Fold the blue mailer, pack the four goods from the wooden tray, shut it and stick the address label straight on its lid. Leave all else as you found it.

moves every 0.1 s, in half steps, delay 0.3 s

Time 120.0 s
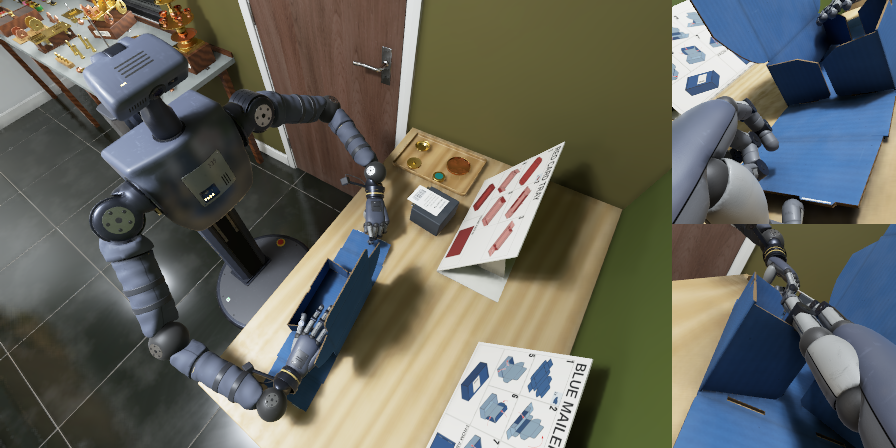C557 R462742306522581555549442565030t557604574i527643597m504654602r482646596l460621587e374706295 L506738382481587455487543589029t517483607i516423608m506456574r490460566l479461559e475692492

Rt501499501l501499502 L488456474476500514500t500500499
Rt499500501 L483462467480500512500
L479468459487500510500t499501500
L476464454492506501500t500502500
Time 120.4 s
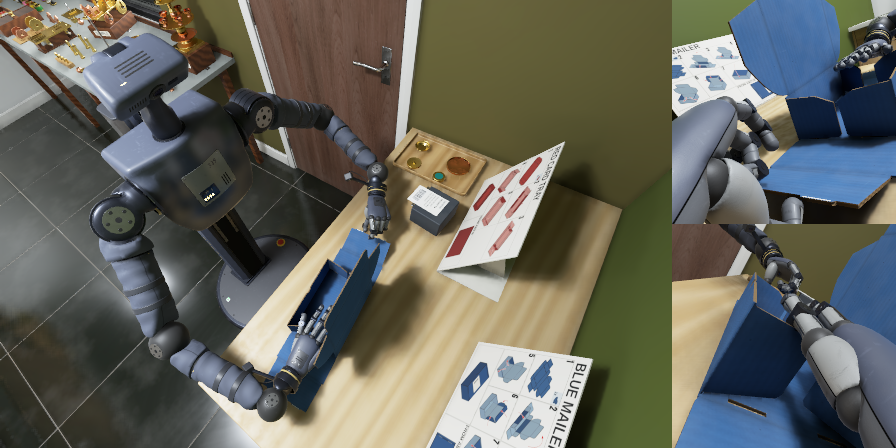C557 R462741306521580555549442565030t557604574i527643597m504654602r482646596l460624584e374706295 L505731381472574438481559579028t517482606i516423608m506456574r490460566l479461559e469699491

Rt500499501l500497503 L470458452496514486500t499503500
L467452449496520476500
Rt499500501 L464456449498524475500
L461460447499526476500t500502500e543490461
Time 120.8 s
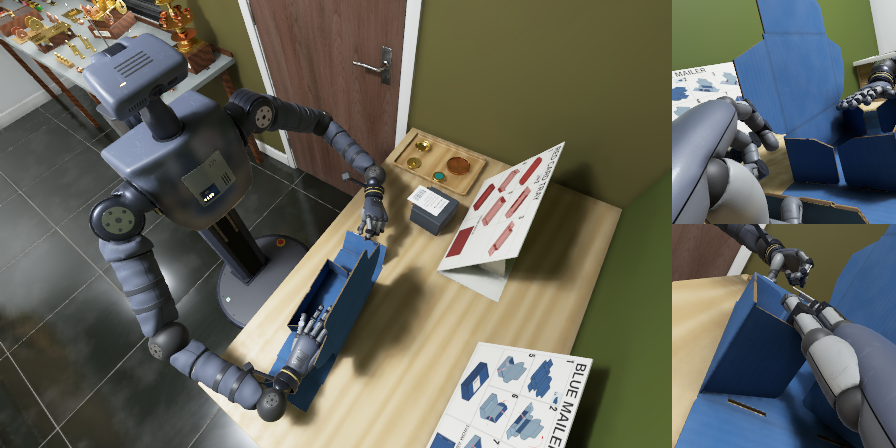C557 R462742306521580555549442565030t557604574i527643597m504654602r482646596l460624584e374706295 L500722373467565431479566572028t516482606i516423608m506456574r490460566l479461559e468703487

Rt499499502l499498502 L461464444502526476500
Rt499499502 L461474441505526475500
L459484437506526477500t501500500
L462492442507520480500t500499500
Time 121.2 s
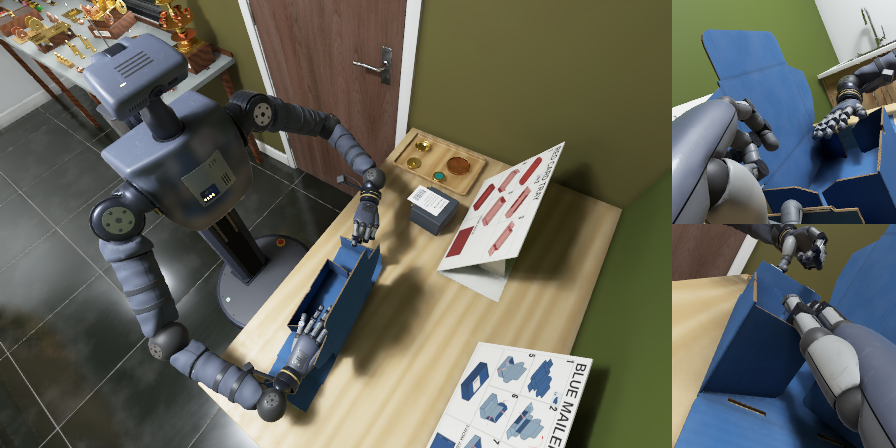C557 R462742306521580555549442565030t556604574i527643597m504654602r482646596l461622585e374706295 L492713363468570436504568573029t516484607i516423608m506456574r490460566l479461559e477701480

L472494456504514485500
L487498481502510491500
Rl500499502 L505504509501506496500
L523510538500504497500
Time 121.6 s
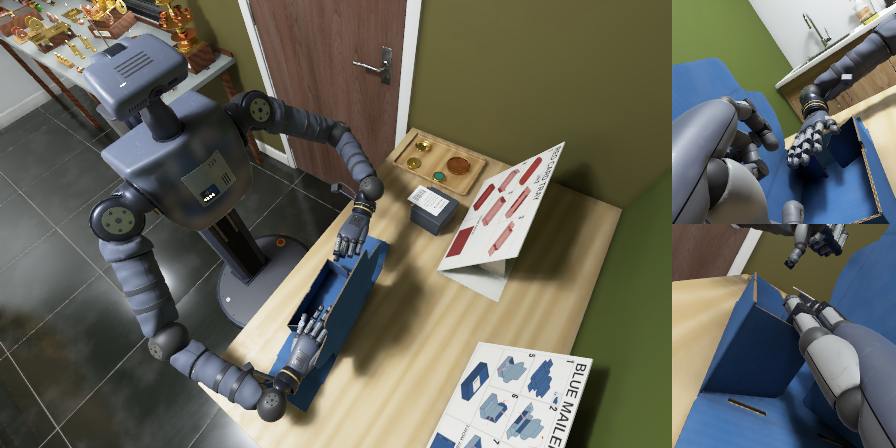C557 R462742306521580556549442565030t555604575i527643597m504654602r482646596l460622586e374706295 L484709350470578445529562573030t516484607i516423608m506456574r490460566l479461559e485700467

Rt501499501 L537514562500504497500
L542516574
Rl500498502 L546516580501504498500e490476556
L547508581503504497500e495470553
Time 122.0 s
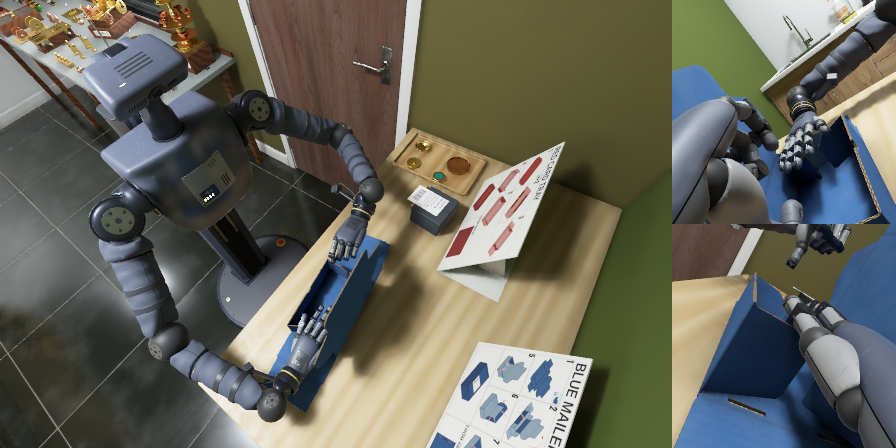C557 R462741306521580556549442565030t555604575i527643597m504654602r482646596l460623585e374706295 L484710352471580448536560572029t516484607i516423608m506456574r490460566l479461559e486699466

Re500498497 L548498579e495468550
L548500577503502500500e493470543
L552512575e493476533
Rl499498502 L555522572
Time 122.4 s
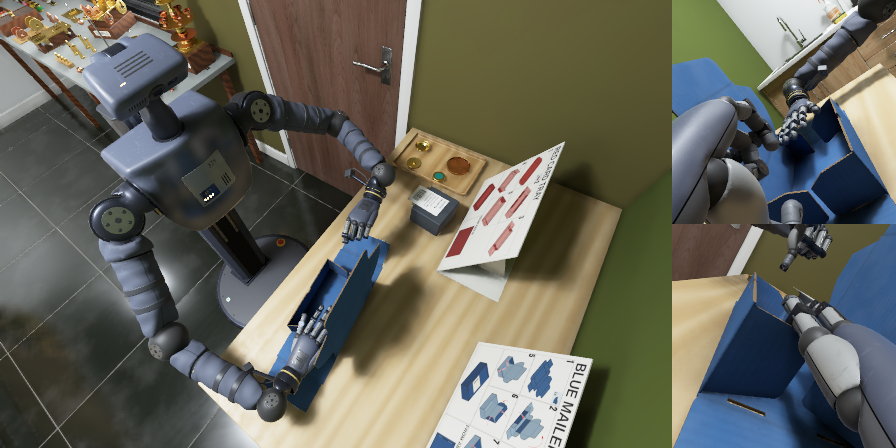C557 R462742306521580555549442565030t555604575i527643597m504654602r482646596l460623585e374706295 L493712369472581449539559571029t516484607i516423608m506456574r490460566l479461559e484695478

L556526567
Rt501500500 L546524557
Rl500498502 L533518538
L519510521
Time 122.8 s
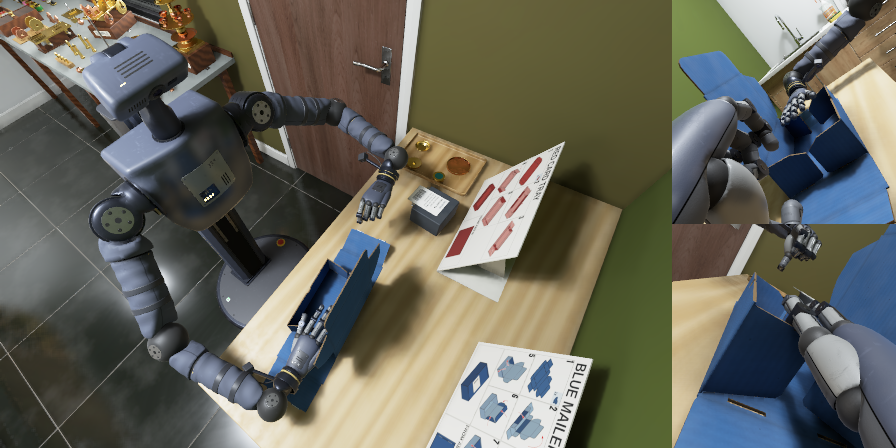C557 R462742306521580556549442565030t555604574i527643597m504654602r482646596l460623585e374705295 L504714386472582450540558571029t516484607i516423608m506456574r490460566l479461559e482690486

Rt500499501l500499502 L509504508501500498500
hold
Rt499499502l500498503
Rl500498503
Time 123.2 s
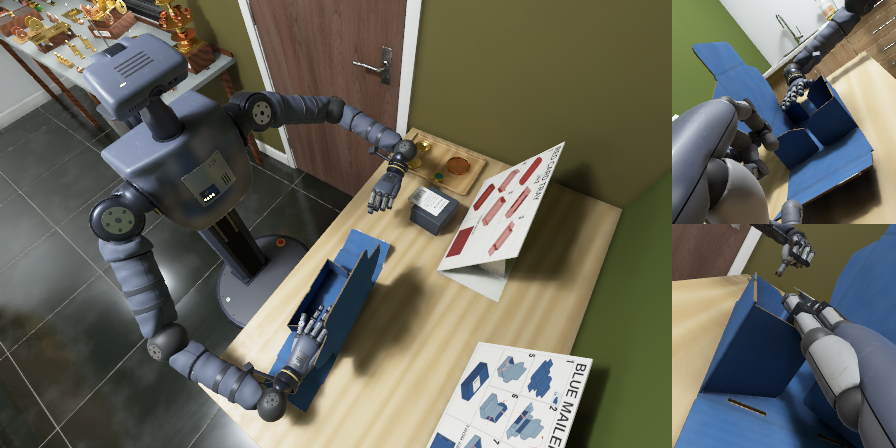C557 R462742306521580555549442565030t557604574i527643597m504654602r482646596l460622586e374705295 L512717395471581450540558571029t516484607i516423608m506456574r490460566l479461559e481689488

Rt499500501
Rl500497503 L500502497
R496516502l500496505 L499508494502496501500
R496516499 L498514490506490502500
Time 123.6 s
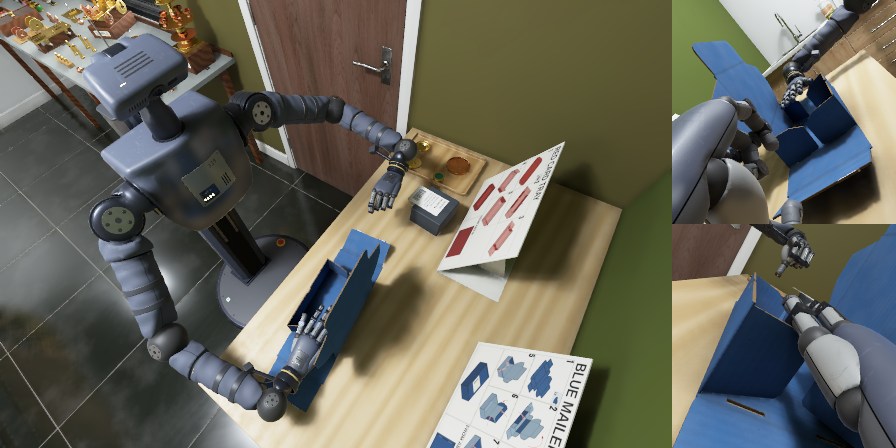C557 R462741306522580555549442565030t555604575i527643597m504654602r482646596l460624584e374705295 L512718396472582450540557571029t516484607i516423608m506456574r490460566l479461559e481689488

R495516496t500499501l499498502 L494524485510480503500
R494516495l500496504 L491532480513472506500e488488524
R491518492t501499500l500494506 L489536475516470506500
R492518491l499498501 L489538475518470507500
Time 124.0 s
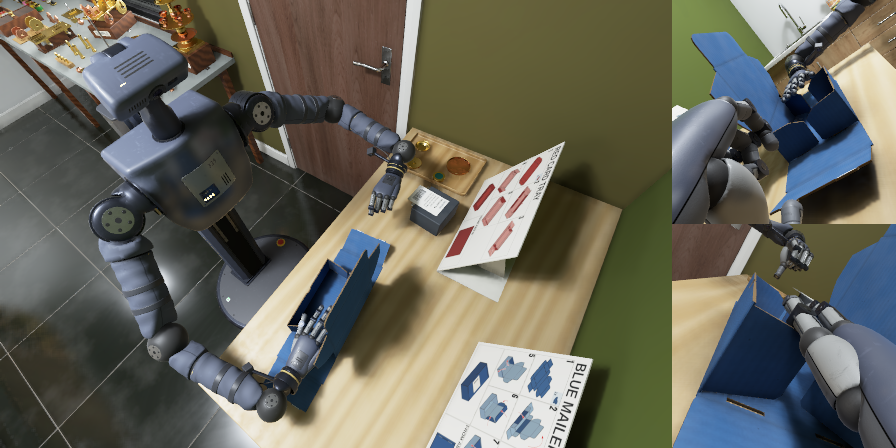C557 R462741306522580555548442566029t555604575i527643597m504654602r482646596l460624585e374705294 L512720394474583451536556575029t516484607i516423608m506456574r490460566l479461559e481689488

R492520491t503499500 L489540475518468507500
R494520492t504499500l497500498 L492538475517468504500
R494520492l497500498 L490536474516470506500
Rt501499500l496500498 L491534477515470504500
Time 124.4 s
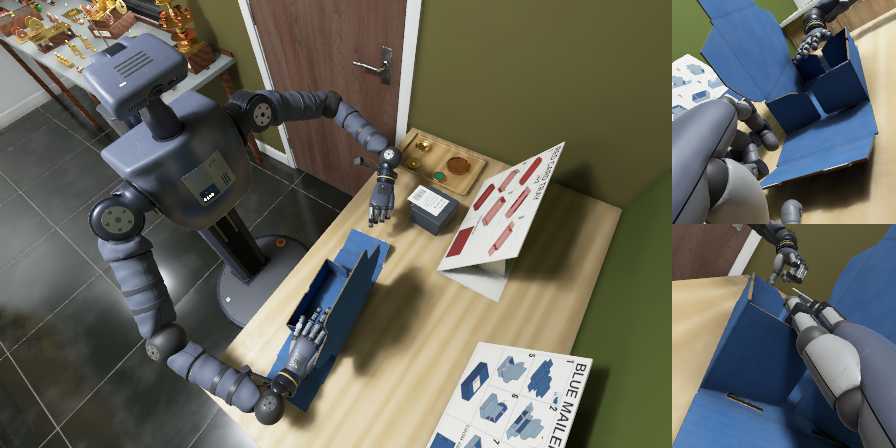C557 R461741304522581555548442566030t554604574i527643597m504654602r482646596l462621588e374704294 L509728390480588456514547587029t516484607i516423608m506456574r490460566l479461559e479687492

Rt498500501l496499498 L494528482510476503500
Rt497500501 L497518487506486502500
Rt500499501l497499499 L499508492504494501500
Rt500499501l498501497
